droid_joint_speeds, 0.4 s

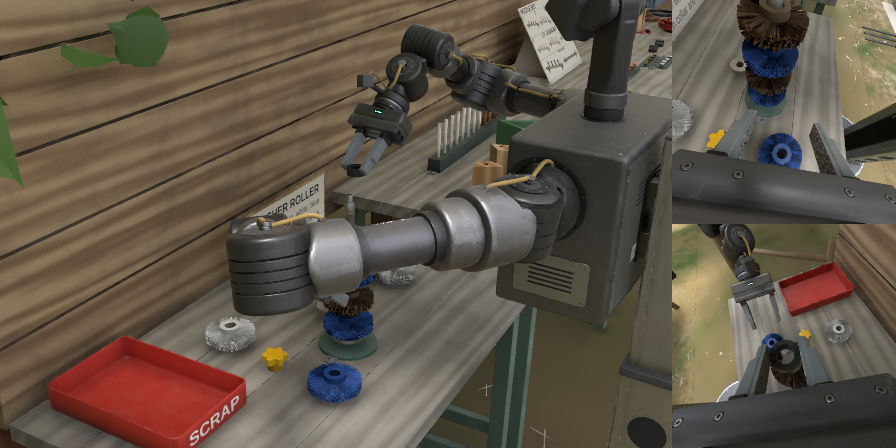R joints 88 21 -59 111 -69 3 -82, 478 53 377, 6 76 -65, 100 -8 0, 34. L joints 98 67 -114 122 -31 21 -119, 430 226 197, 3 -77 -64, -100 -3 0, 66. Torso joints 699. Camera -326 1299 914, 51 -76 -41, -83 -56 0

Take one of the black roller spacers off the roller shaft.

[-0.34, 0.41, 0.00, 0.20, 0.09, 0.02, -0.33, 0.78, 0.30, -0.06, 0.30, 0.16, -0.17, -0.10, 0.68, 0.40, 0.000]
